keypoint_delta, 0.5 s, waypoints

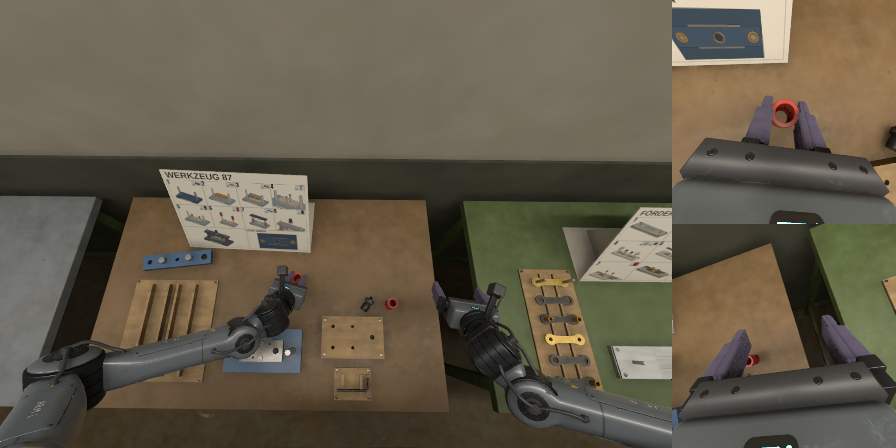R 302 716 96, 10 78 62, 99 0 -15, 94. L -118 870 158, 17 78 60, 96 1 -28, 30. Base. Head 0 69. Camera 951, 0 93 36, 100 0 0

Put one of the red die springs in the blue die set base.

R499500500 L464427415525510443594511445 B500500500
